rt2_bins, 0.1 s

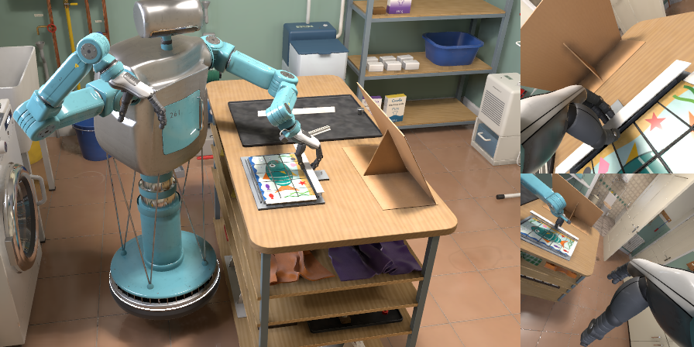R 360 -400 363, 0 0 -100, 92 38 0, 96, tips 15 -12 123, 21 106 124, 4 106 125. L 586 134 48, -1 0 -100, -72 -69 0, 20, tips 15 -31 124, 24 -65 125, 6 -65 125. Base. Camera 1395 -1398 1050, -47 72 -52, 83 56 2

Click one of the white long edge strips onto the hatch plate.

0 128 128 128 128 128 128 0 128 128 128 128 128 128 128 128 128 128 127 127 128 129 129 241 128 128 128 128 128 128 128 128 128 128 128 128
